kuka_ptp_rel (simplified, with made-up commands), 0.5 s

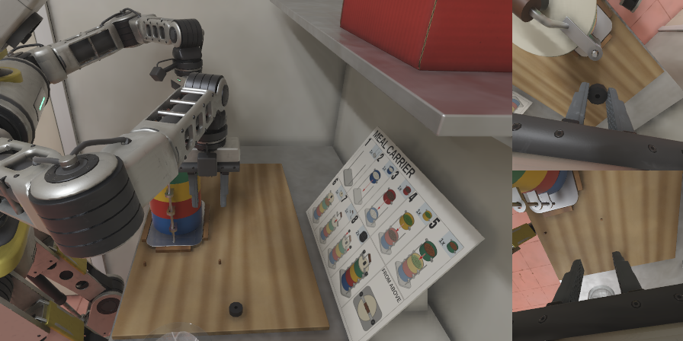R joints 106 58 -95 115 -79 94 -17, 393 -234 206, 0 0 -100, 96 -27 0, 42. L joints 108 25 -91 97 107 -95 86, 420 64 248, 0 0 -100, -24 97 0, 25. Torso joints 388. Base. Camera 262 -791 599, 32 81 -50, 94 -35 4

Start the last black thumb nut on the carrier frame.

R: PTP_REL {A1 -9.40, A2 10.18, A3 -4.52, A4 -5.34, A5 -9.73, A6 -8.54, A7 -15.79}
L: PTP_REL {A1 1.66, A2 -2.68, A3 2.85, A4 1.76, A5 2.58, A6 -1.50, A7 -1.28}
L: GRIP(0.0)
